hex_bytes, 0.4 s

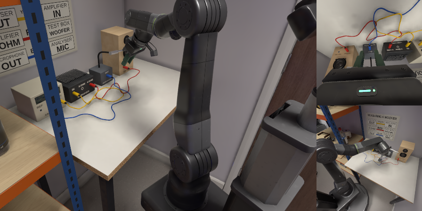R -115 417 955, -44 86 25, -51 -1 -86, 30. Camera 573, 4 56 83, 100 -7 0

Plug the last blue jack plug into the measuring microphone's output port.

done
